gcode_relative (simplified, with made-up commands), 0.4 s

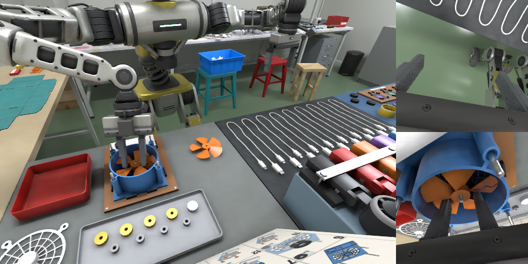R 404 -239 863, 39 -16 -90, 37 93 0, 35. L 266 381 972, 0 0 -100, 0 -100 0, 110. Base. Camera 789 -259 1223, -70 38 -60, 47 88 0

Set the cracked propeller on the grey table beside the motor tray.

T1 G91 G1 X0.0 Y0.1 Z-0.4 A0.0 B0.0 C0.0 S0.0
